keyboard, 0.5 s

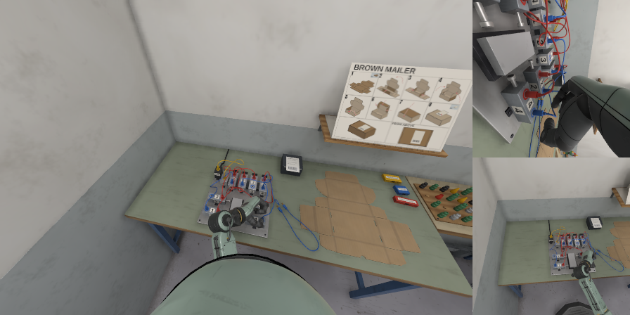R 130 743 343, 74 66 -13, 23 -6 97, 14, tips 23 33 129, 23 80 130, 8 53 89, -13 48 80. Base. Head 7 46. Camera 835, 0 72 70, 100 0 0

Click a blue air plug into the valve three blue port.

> a5 r66 w15 i3 e6 j5
